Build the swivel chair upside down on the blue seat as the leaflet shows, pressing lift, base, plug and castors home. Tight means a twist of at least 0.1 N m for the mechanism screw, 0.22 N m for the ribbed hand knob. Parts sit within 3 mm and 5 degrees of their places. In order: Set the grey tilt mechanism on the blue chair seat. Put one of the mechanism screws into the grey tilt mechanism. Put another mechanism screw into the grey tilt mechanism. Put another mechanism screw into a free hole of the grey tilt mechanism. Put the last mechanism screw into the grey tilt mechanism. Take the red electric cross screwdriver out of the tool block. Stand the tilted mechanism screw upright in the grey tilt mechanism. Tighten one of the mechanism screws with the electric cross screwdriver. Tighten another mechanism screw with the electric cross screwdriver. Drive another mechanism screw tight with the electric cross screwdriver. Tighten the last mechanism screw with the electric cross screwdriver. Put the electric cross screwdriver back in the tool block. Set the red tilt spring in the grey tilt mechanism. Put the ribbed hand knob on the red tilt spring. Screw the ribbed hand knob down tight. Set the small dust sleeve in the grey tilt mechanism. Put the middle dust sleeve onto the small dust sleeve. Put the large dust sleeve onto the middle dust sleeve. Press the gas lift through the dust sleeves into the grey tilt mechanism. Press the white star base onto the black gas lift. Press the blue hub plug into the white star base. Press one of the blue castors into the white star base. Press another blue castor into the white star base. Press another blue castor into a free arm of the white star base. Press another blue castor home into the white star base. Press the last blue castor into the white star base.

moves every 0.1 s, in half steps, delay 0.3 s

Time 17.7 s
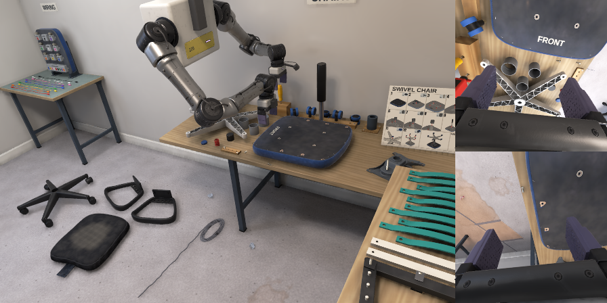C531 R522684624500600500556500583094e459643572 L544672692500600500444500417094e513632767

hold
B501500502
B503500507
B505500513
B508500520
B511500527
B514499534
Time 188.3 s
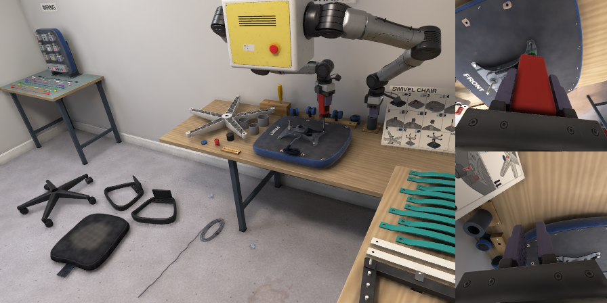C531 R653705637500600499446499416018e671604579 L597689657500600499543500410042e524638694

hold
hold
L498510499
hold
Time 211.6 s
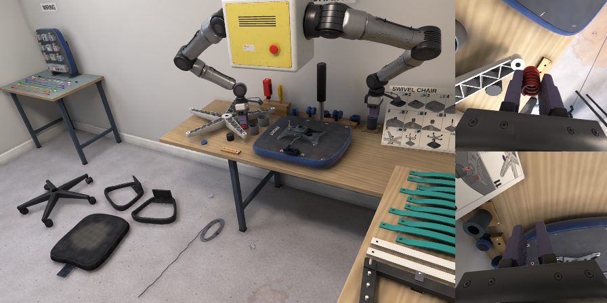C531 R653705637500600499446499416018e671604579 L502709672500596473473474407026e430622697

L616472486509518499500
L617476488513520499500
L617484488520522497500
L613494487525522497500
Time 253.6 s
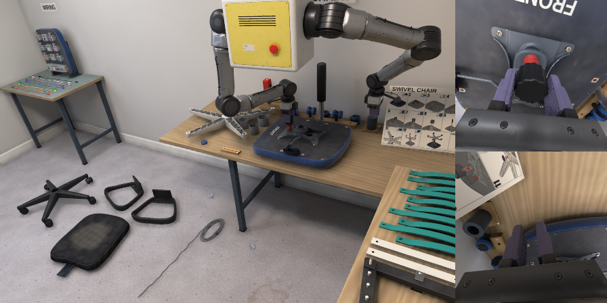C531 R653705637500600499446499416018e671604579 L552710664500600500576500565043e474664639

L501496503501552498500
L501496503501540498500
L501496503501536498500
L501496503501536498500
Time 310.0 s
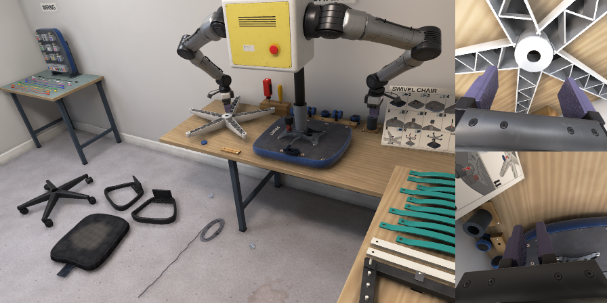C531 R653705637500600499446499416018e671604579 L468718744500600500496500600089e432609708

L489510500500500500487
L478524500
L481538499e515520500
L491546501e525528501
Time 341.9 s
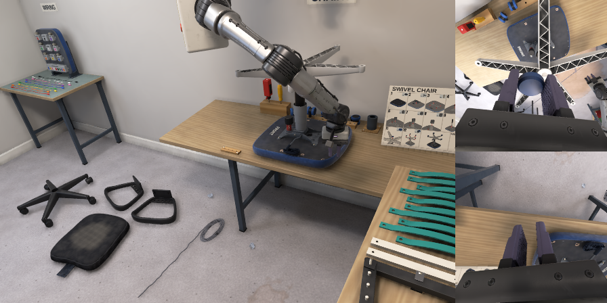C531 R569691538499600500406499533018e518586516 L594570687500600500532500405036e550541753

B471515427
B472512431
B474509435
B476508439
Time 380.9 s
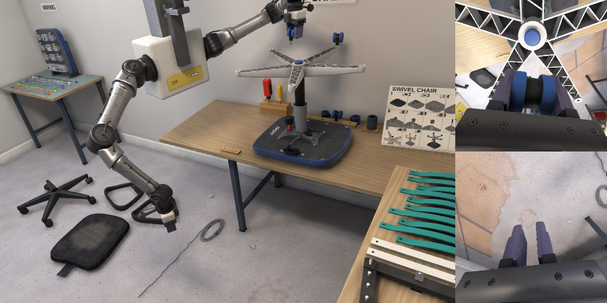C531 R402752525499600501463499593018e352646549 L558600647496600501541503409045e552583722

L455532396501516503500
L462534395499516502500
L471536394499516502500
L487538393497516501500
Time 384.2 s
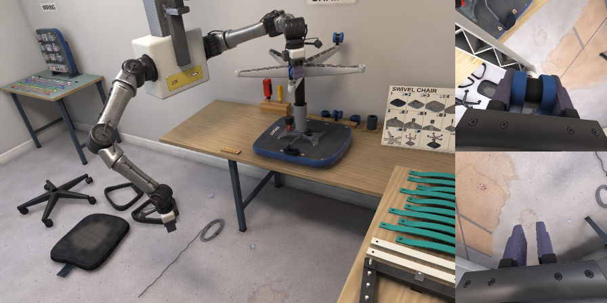C531 R402752525499600501463499593018e352646549 L551621586501600500511500401045e544586667

L500512500
L500510500500500500500
L500510500
L500510500
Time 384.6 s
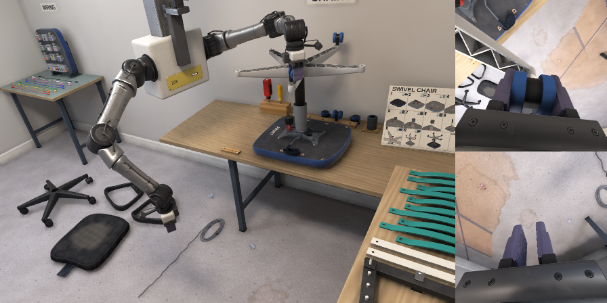C531 R402752525499600501463499593018e352646549 L551623586501600500511500401045e544587667

L500508500
L501508498
L501510498
L502508501
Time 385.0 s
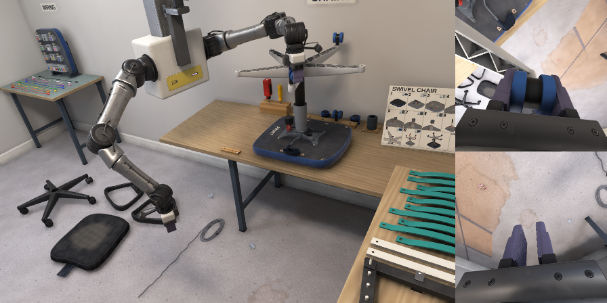C531 R402752525499600501463499593018e352646549 L551626586500600500511500401045e544588667

L502508501
hold
L500500500
hold
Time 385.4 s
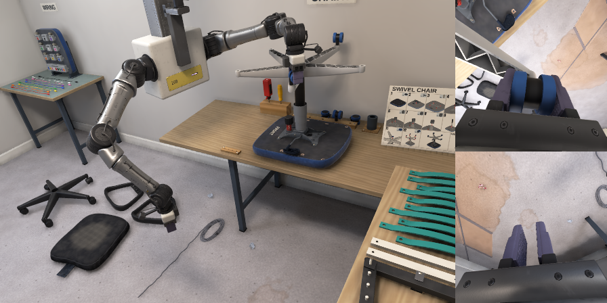C531 R402752525499600501463499593018e352646549 L551626586500600500511500401045e544589667

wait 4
L502506501
L502512501
L502516501
L502520501
hold
L502520501
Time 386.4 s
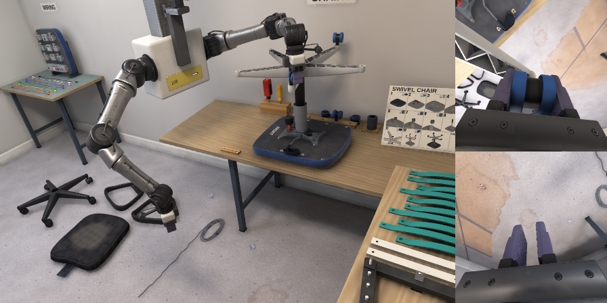C531 R402752525500600501463499593018e352646549 L551627586500600500511500401045e545589667

hold
hold
L502512501
L502506501
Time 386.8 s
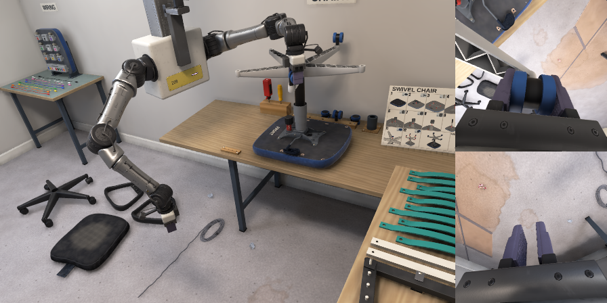C531 R402752525500600501463499593018e352646549 L551627586500600500511500401045e545589667

L502500501
L502494501
hold
hold
hold
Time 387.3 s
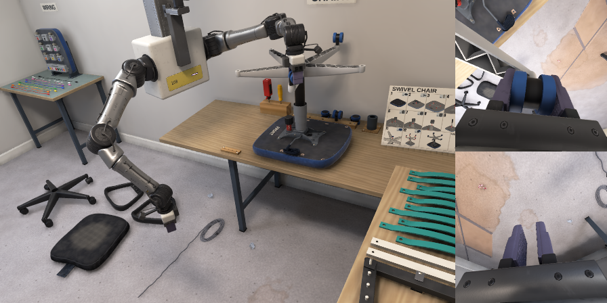C531 R402752525499600501463499593018e352646549 L551627586501600500511500401045e545589667

L502498501500500500500
hold
hold
hold
L500500500
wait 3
L502500501500500500518
hold
hold
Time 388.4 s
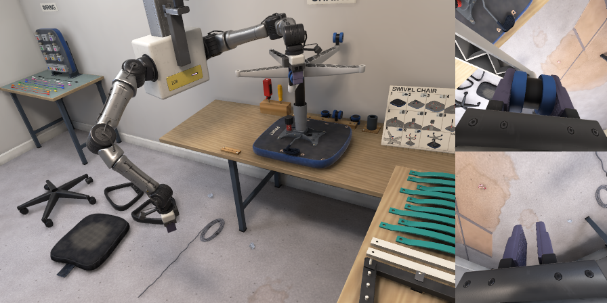C531 R402752525499600501463499593018e352646549 L551627586502600500511500401045e545589667

hold
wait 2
L498500499
hold
L500494500
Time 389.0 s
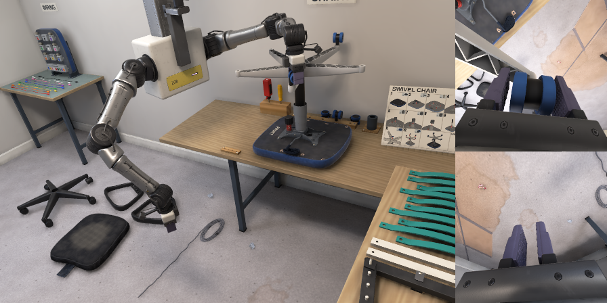C531 R402752525500600501463499593018e352646549 L551627586502600500511500401063e545589667

L500474500501500503500
L502452501499500504506
L512434509495498502500
L525426525492496499500
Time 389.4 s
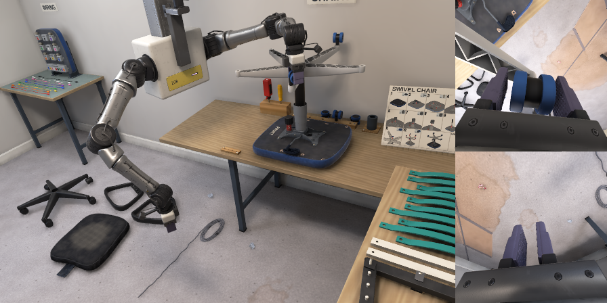C531 R402752525499600501463499593018e352646549 L551624586501600500511500401063e544588667

L544436552493494497500
L562452576496492494500e522476574
L569472592500492494500e525484583
L566484598502492494500e525498588
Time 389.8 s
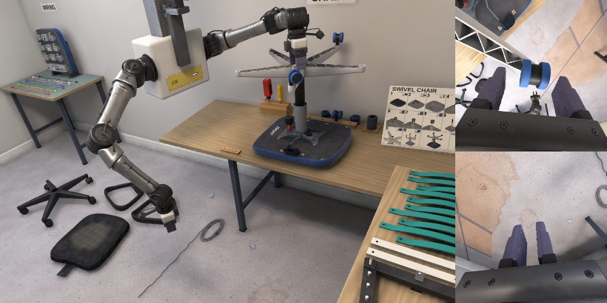C531 R402752525500600501463499593018e352646549 L558609594502600495515495401069e545583673

L563496601501492496500e525506590
L563502601500492496500e520508590
L563508601498492495500
L561512600497492497500
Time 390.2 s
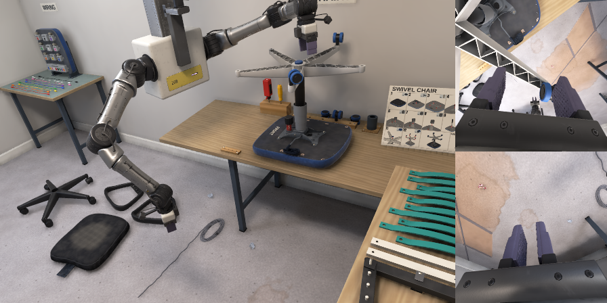C531 R402752525500600501463499593018e352646549 L573606616506600495520494402069e551581692

L562510598499492502500
L565508597500492504500
L564506599503492508500e499510556
L559504595508492512500
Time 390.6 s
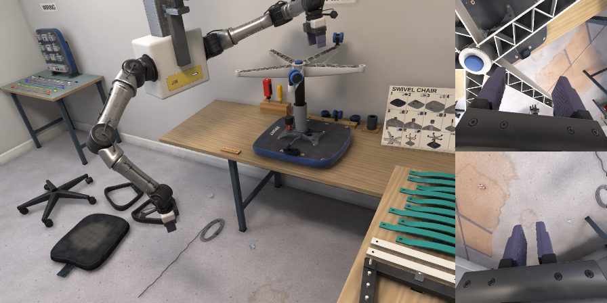C531 R402752525500600501463499593018e352646549 L585607635507600494525492404069e554585711

L545502576509492510500
L530502555506494507500
L513500527503498503500
L503500508
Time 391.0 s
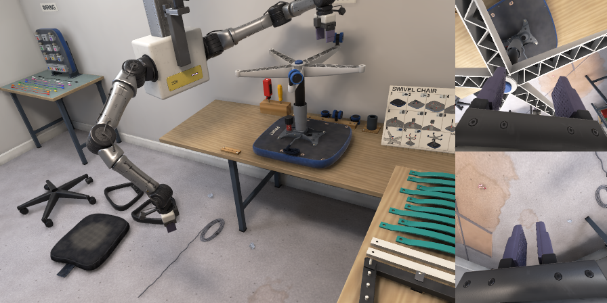C531 R402752525500600501463499593018e352646549 L598608655501600498532498405069e554588720

hold
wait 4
L499500497
hold
hold
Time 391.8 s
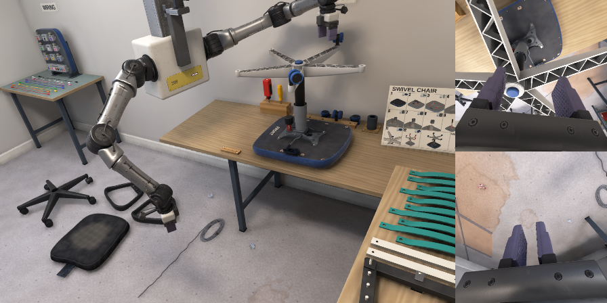C531 R402752525499600501463499593018e352646549 L599608659499600500533500405069e554588721

hold
B500500505
B500500519
B500499537
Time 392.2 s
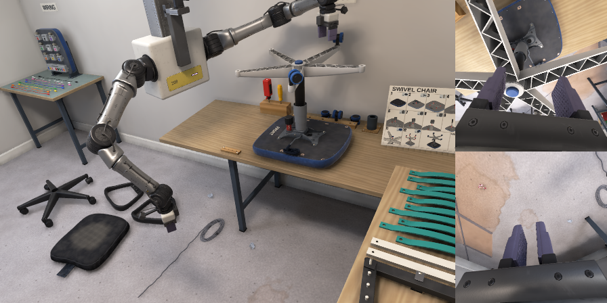C531 R402752525499600501463499593018e352646549 L599608658499600500532500405069e554588721

B500499552
B500500560
B500500561
B500500557
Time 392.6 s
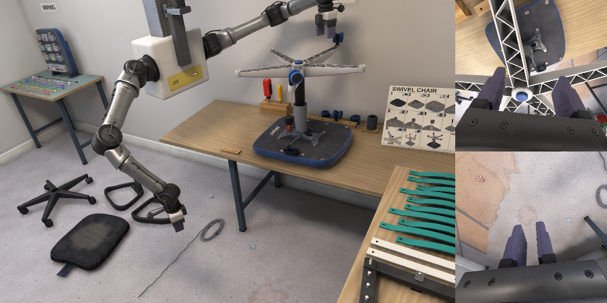C531 R417752524500600500454499589018e365646543 L600609677499600500542500409069e549588735

B500500546
B500500531
B500501513
hold
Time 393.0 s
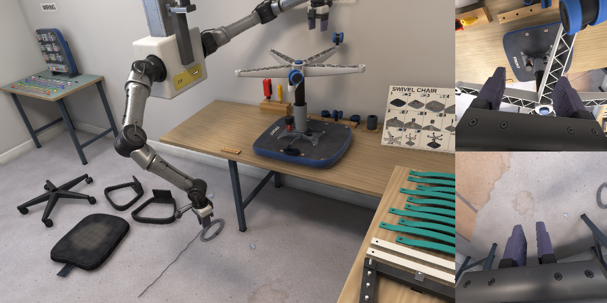C531 R446752528499600501439499579018e389646537 L598608712499600499558500418069e537588758

hold
hold
hold
hold
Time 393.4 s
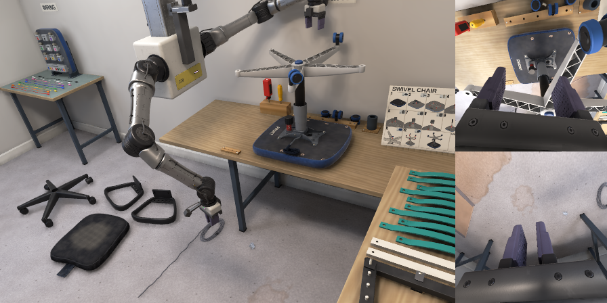C531 R447752529499600500438499578018e392646537 L597608714499600499559500419069e535588760

hold
hold
hold
R500506500 L500506500
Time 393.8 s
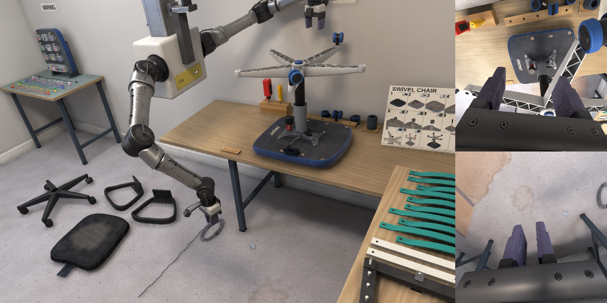C531 R447752529499600500438499578018e392646537 L597608714499600499559500419069e535588760

R500514500e500514500 L500514500e500514500
R500524500e498524499 L500524500e500526500
R498532499e498534499 L500532500e501534498
R500540500e500540500 L500540500e500538500
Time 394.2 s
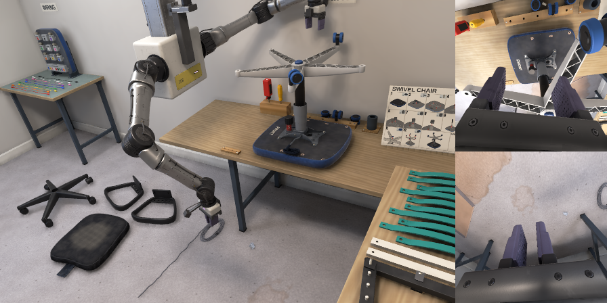C531 R447753529499600500438499578018e392647537 L597610713499600499559500419069e535589761

R500548500e504546501 L500548500e499544502
R500550500e504546501 L499550502e499546504
R500546500e502546501 L500546500e499546502
R500542500e500542500 L500542500e500544500
